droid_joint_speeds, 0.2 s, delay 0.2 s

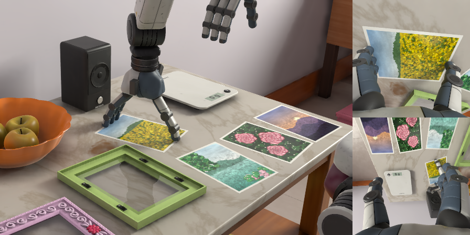R joints 145 -12 37 94 -47 -37 -20, 563 37 245, 0 0 -100, 0 100 0, 126, tips 0 -75 145, 23 74 147, 0 74 147, -23 74 147. L joints 104 11 35 53 -60 -38 48, 681 199 11, 1 0 -100, -97 -25 -1, 126, tips 0 85 139, 23 -83 141, 0 -83 142, -23 -83 141. Torso joints 69. Camera -129 1106 598, 56 -71 -42, -77 -64 5

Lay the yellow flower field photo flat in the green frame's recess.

[0.01, 0.00, 0.00, 0.00, 0.00, 0.00, 0.00, 0.00, 0.000, 0.000, 0.000, 0.000, 0.000, 0.000, 0.000, 0.000, 0.000, 0.000, 0.000, 0.000, -0.02, 0.00, 0.01, -0.04, 0.01, -0.01, -0.03, 0.00, 0.000, -0.010, 0.005, 0.000, 0.017, 0.010, 0.000, 0.017, 0.010, 0.000, 0.017, 0.010, -0.002]
